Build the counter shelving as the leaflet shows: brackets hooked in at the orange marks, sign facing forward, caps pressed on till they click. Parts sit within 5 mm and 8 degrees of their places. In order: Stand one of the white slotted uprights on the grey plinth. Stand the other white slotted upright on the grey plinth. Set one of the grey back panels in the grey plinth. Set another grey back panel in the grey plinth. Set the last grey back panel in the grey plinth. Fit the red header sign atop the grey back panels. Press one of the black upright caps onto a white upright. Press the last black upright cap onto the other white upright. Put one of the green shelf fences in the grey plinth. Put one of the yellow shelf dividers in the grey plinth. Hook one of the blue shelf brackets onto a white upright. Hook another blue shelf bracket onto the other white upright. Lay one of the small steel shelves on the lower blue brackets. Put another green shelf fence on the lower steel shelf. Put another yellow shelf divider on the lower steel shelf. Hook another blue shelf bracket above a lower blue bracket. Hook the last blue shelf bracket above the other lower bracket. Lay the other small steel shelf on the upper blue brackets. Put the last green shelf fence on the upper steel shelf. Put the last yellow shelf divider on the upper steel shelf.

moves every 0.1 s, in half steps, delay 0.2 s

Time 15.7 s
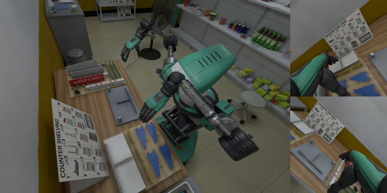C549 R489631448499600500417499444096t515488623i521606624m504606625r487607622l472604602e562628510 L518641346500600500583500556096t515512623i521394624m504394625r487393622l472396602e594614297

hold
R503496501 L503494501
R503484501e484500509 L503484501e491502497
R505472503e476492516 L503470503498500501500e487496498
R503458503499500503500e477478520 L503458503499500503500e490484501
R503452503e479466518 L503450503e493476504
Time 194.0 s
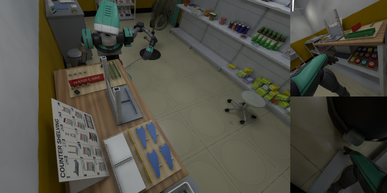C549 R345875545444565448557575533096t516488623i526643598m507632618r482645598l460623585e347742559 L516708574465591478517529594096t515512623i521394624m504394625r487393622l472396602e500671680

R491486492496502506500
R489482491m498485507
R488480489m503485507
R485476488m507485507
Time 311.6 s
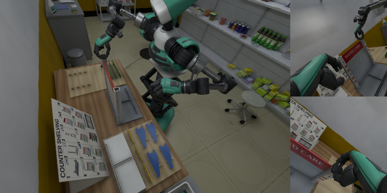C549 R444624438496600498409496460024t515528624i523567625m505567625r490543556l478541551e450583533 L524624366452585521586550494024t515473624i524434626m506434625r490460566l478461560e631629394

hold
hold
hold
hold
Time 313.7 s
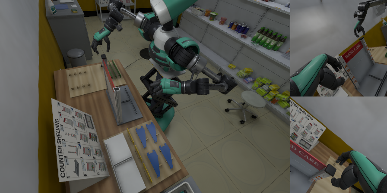C549 R442616443496600498412496453048t515515624i524578625m507578625r490541565l479539559e451582537 L524624366452585521586550494024t515473624i524434626m506434625r490460566l478461560e631629394

R455500623499454498500
R454500621499454498500
R456500620500454500500
R456498620500454500500
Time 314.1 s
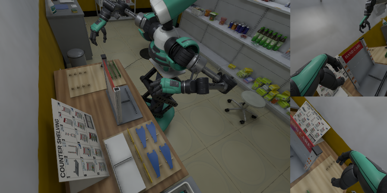C549 R433615468498600497430496429049t515515624i524579625m506579625r490540566l479539560e460592564 L523624367452585521586550494024t515473624i524434626m506434625r490460566l478461560e631629394

R454498621500454500500
R454504621500456500500
R456522616500456500500
R460544606500460500500
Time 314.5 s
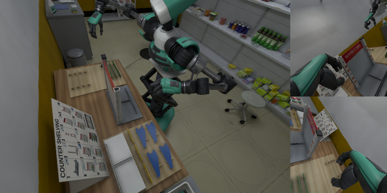C549 R424615492498600497455496411049t515515624i524579625m506579625r490540566l479539560e473601580 L524624366452585521586550494024t515473624i524434626m506434625r490460566l478461560e631629394

R465572592500464500500
R471594577500470500500
R477610563502476499500
R481618551503482501500
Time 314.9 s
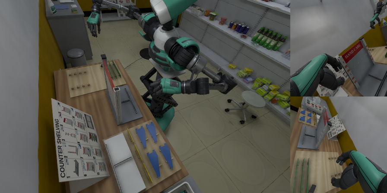C549 R417626513499600496481496402049t515515624i524579625m506579625r490540566l479539560e481604586 L523624366452585521586550494024t515473624i524434626m506434625r490460566l478461560e631629394

R489622535501488502500
R495622523501492502500
R499620511
R501616504
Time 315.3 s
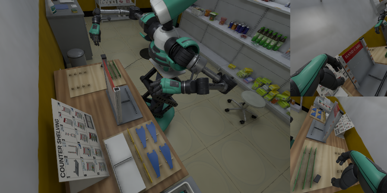C549 R413650522500600496492496400049t515515624i524579625m506579625r490540566l479539560e484606588 L523624366452585521586550494024t515473624i524434626m506434625r490460566l478461560e631629394

R502614499
R500612500
R501610502
R501602502
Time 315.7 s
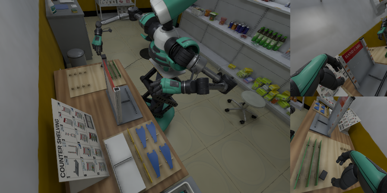C549 R413674522500600497494497400049t515515624i524579625m506579625r490540566l479539560e483607587 L523624366452585521586550494024t515473624i524434626m506434625r490460566l478461560e631629394

R501582502
R501556502
R502528499
hold
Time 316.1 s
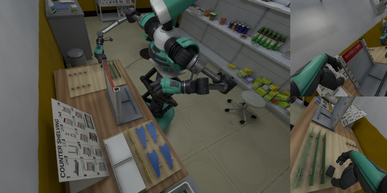C549 R413693523500600496494496400049t515515624i524579625m506579625r490540566l479539560e478610584 L523624366452585521586550494024t515473624i524434626m506434625r490460566l478461560e631629394

hold
hold
R498510494500504500500
R499524490500506500500
R499532492
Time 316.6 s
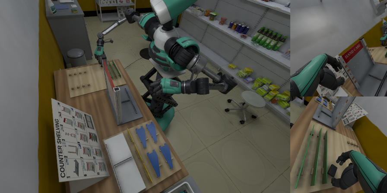C549 R413695523499600496494496400049t515515624i524579625m506579625r490540566l479539560e477611584 L523624366452585521586550494024t515473624i524434626m506434625r490460566l478461560e631629394

R501530496500502500500
R500528500
R500522500
R501512502
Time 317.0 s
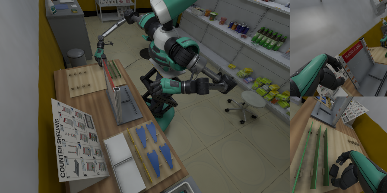C549 R413701521500600496491496401049t515515624i524579625m506579625r490540566l479539560e476613582 L523624366452585521586550494024t515473624i524434626m506434625r490460566l478461560e631629394

hold
R500500500
hold
Rt500503500i500497500m500497500
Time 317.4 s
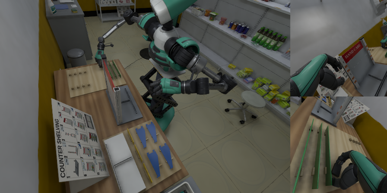C549 R413704521500600496490496401049t515515624i524579625m506579625r490540566l479539560e475614581 L523624366452585521586550494024t515473624i524434626m506434625r490460566l478461560e631629394

Rt500505500i500495500m500495500
Rt500505500i500495500m500495500
Rt500505500i500495500m500495500
Rt500504500i500495500m500495500
Rt500499500i500495500m500495500
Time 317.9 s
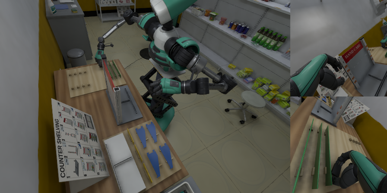C549 R413704521500600496491496401040t515519624i524574625m506574625r490540566l479539560e475614581 L523624366452585521586550494024t515473624i524434626m506434625r490460566l478461560e631629394

Rt501507499i500497499m500497499
Rt502523495i499492498m499492497r500501498l500500498
Rt503536488i498486496m499487494r500500497l501500497
Rt503537487i498483496m499484494r500500497
Rt503537486i498481494m500482493r500500497l501501497
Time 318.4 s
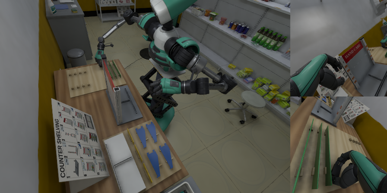C549 R413704521500600496491496401036t515521625i524571625m506571625r490540565l479539559e475614581 L523624366452585521586550494024t515473624i524434626m506434625r490460566l478461560e631629394

Rt504536487r500500497
Rr500500497l500500498
Ri498481495r500500497l500500498
hold
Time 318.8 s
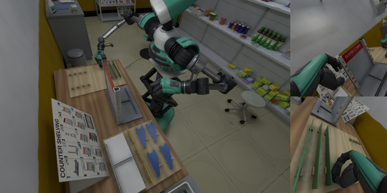C549 R413704521500600496490496401034t515522624i524571625m507571625r490540561l479540555e475614581 L523624366452585521586550494024t515473624i524434626m506434625r490460566l478461560e631629394

R500496500r500501497l500501498
R500478500
R501454496
R506428481500498500500r499501499l500501499
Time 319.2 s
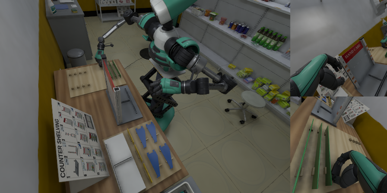C549 R413703521500600496491496401034t515522624i524571625m507571625r490541558l479540553e475614581 L523624366452585521586550494024t515473624i524434626m506434625r490460566l478461560e631629394

R515414461500496500500
R522408440500494500500
R527410428499492498500r500502499
R530410420499492498500
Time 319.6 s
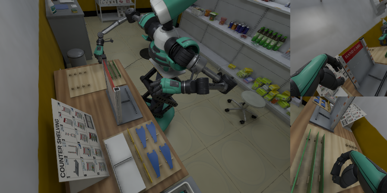C549 R415688516499600496492496400034t515522624i524571625m507571625r490542556l478542552e478611584 L523624366452585521586550494024t515473624i524434626m506434625r490460566l478461560e631629394

R530410420499492498500
R530410420500492500500
R528410421500492500500
R530410420499492498500
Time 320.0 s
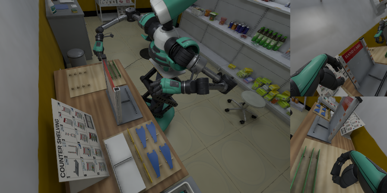C549 R421670500500600497498497400034t515522624i524571625m507571625r490543556l478542551e478609584 L523624366452585521586550494024t515473624i524434626m506434625r490460566l478461560e631629394

R530410420499492498500
R530412420500490500500e460482467
R528410421500490500500e454478456
R528408421500492500500
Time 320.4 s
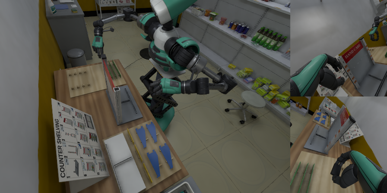C549 R427652485500600497503497400034t515522624i524571625m507571625r490543556l478542551e472608580 L523624366452585521586550494024t515473624i524434626m506434625r490460566l478461560e631629394

R530412420499492498500
R530410420499492498500
R529412423500492500500
R528416427498494501500
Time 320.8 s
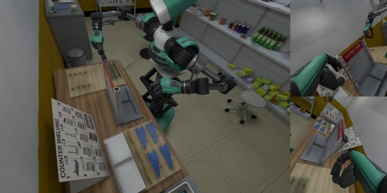C549 R433634468501600497510497401034t515522624i524571625m507571625r490543556l478542551e462603570 L523624366452585521586550494024t515473624i524434626m506434625r490460566l478461560e631629394

R527424434498494501500
R519442449500494500500e480466452
R513460464500496500500t505537486e486476465
R507480483e494490481
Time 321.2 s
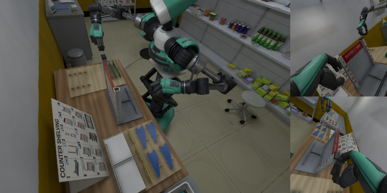C549 R439617454500600497514497401034t515522624i524571625m507571625r490543556l478542551e454598557 L523624366452585521586550494024t515473624i524434626m506434625r490460566l478461560e631629394

Re498498494
hold
hold
hold
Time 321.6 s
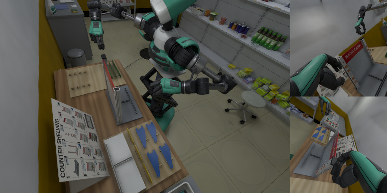C549 R440614451501600497515497401034t515522624i524571625m507571625r490543556l478542551e453594552 L523623366452585521586550494024t515473624i524434626m506434625r490460566l478461560e631629394

hold
B500504500
B500514500
R501498497 B499525500
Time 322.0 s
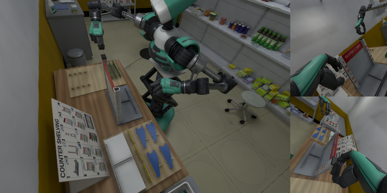C549 R440614451501600497515497401034t515522624i524571625m507571625r490543556l478542551e453594553 L523624366452585521586550494024t515473624i524434626m506434625r490460566l478461560e631628395

B499531500
B499528501
B499517501
hold
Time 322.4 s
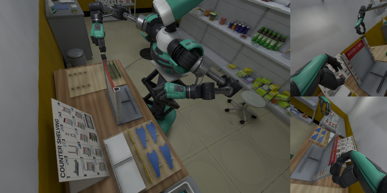C549 R445614442501600497515497401034t515522624i524571625m507571625r490543556l478542551e457594545 L528624357452585521586550494024t515473624i524434626m506434625r490460566l478461560e635628387

hold
hold
hold
hold
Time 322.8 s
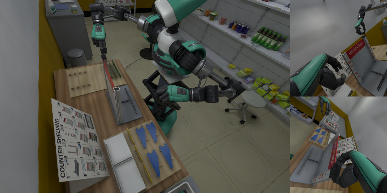C549 R446614441501600496515496401034t515522624i524571625m507571625r490543556l478542551e459594541 L529623356452585520586550494024t515473624i524434626m506434625r490460566l478461560e637628384

hold
hold
hold
R506500481500498500500
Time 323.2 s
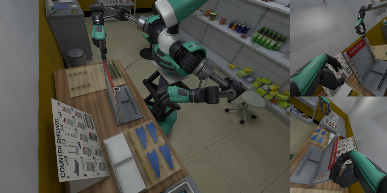C549 R447614439501600497516497401034t515522624i524571625m507571625r490543556l478542551e459594541 L530624355452585521586550494024t515473624i524434626m506434625r490460566l478461560e637628383

R518500454500496500500
R528500427500492500500
R533498415500492500500
R535498410500490500500e484482419
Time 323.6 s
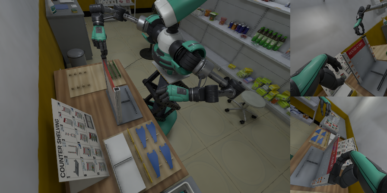C549 R448614434501600497518497402034t515522624i524571625m507571625r490543556l478542551e457594538 L530624355452585521586550494024t515473624i524434626m506434625r490460566l478461560e637628384

R537498408498490501500e489480417
R537498408498490501500
R537498408498490501500
R537502408500490500500
